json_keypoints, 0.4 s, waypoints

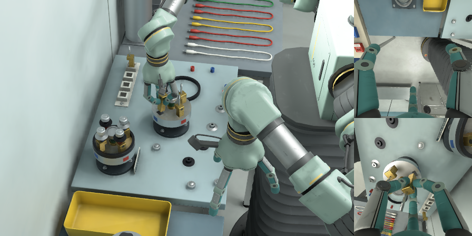R 519 -54 131, -4 -3 -100, 94 -34 -3, 11, tips 0 -16 147, 7 4 144, -14 9 146. L 329 412 329, 0 0 -100, 45 -89 0, 142, tips 0 82 147, 71 -41 147, -71 -41 147. Base. Camera 429 1178 1266, 2 -71 -70, -100 -5 2
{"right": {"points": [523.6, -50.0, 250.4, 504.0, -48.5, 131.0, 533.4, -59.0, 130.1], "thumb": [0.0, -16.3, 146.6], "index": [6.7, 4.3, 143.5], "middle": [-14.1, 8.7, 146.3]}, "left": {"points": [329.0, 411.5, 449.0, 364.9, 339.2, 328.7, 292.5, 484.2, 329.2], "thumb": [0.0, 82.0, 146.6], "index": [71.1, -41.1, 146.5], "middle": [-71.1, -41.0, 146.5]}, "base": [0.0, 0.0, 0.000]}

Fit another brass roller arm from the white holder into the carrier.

{"right": {"points": [540.3, -38.4, 242.8, 516.0, -45.4, 125.0, 534.7, -52.1, 123.3], "thumb": [0.0, -7.0, 142.5], "index": [5.4, 3.2, 142.6], "middle": [-5.9, -3.1, 140.3]}, "left": {"points": [329.5, 412.3, 448.5, 365.3, 340.1, 328.2, 292.9, 485.1, 328.8]}}
